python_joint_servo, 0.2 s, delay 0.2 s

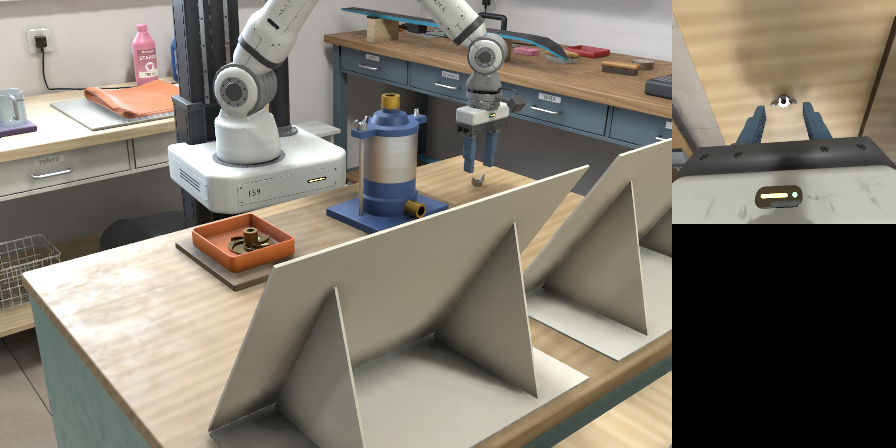R joints -40 29 105 0 46 32, 455 335 48, -1 0 -100, 13 -99 0, 49. Torso joints 483. Camera 1540 -668 532, -79 48 -39, 52 85 0
arm.servo_j([-0.702, 0.512, 1.836, 0.006, 0.799, 0.566])
arm.gripper.move(0.049)
torso.move(0.483)

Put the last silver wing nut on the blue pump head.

arm.servo_j([-0.702, 0.555, 1.850, 0.006, 0.741, 0.565])
